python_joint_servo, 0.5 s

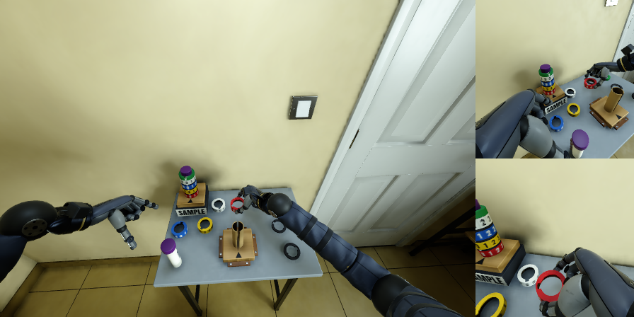R joints 27 25 -45 98 23 -51 68, 569 -34 88, 9 58 -81, 99 -13 1, 35, tips 15 11 124, 15 78 125, 6 44 64, -10 41 57, -22 41 52. L joints -4 59 4 128 76 -62 28, 421 239 219, -10 -49 -86, -98 21 0, 72, tips 15 12 123, 15 -105 124, 6 -44 74, -10 -40 67, -22 -39 60. Torso joints 744. Base. Camera 135 -5 685, 76 -4 -64, -6 -100 0
right.servo_j([0.465, 0.444, -0.780, 1.719, 0.394, -0.887, 1.188])
right.gripper.move(0.035)
right.move_thumb(0.015, 0.011, 0.124)
right.move_index(0.015, 0.078, 0.125)
right.move_middle(0.006, 0.044, 0.064)
right.move_ring(-0.010, 0.041, 0.057)
right.move_little(-0.022, 0.041, 0.052)
left.servo_j([-0.078, 1.031, 0.073, 2.229, 1.326, -1.088, 0.496])
left.gripper.move(0.072)
left.move_thumb(0.015, 0.012, 0.123)
left.move_index(0.015, -0.105, 0.124)
left.move_middle(0.006, -0.044, 0.074)
left.move_ring(-0.010, -0.040, 0.067)
left.move_little(-0.022, -0.039, 0.060)
torso.move(0.744)
base.move(0.000, 0.000, 0.000)

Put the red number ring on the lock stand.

right.servo_j([0.676, 0.590, -0.893, 1.736, 0.917, -0.857, 0.787])
right.gripper.move(0.021)
right.move_thumb(0.016, 0.023, 0.124)
right.move_index(0.016, 0.067, 0.124)
right.move_middle(0.006, 0.044, 0.063)
right.move_ring(-0.011, 0.043, 0.056)
right.move_little(-0.021, 0.041, 0.052)
left.servo_j([-0.077, 1.033, 0.074, 2.230, 1.328, -1.090, 0.498])
left.gripper.move(0.071)
left.move_middle(0.006, -0.043, 0.074)
left.move_ring(-0.010, -0.041, 0.066)
left.move_little(-0.021, -0.040, 0.060)
torso.move(0.743)
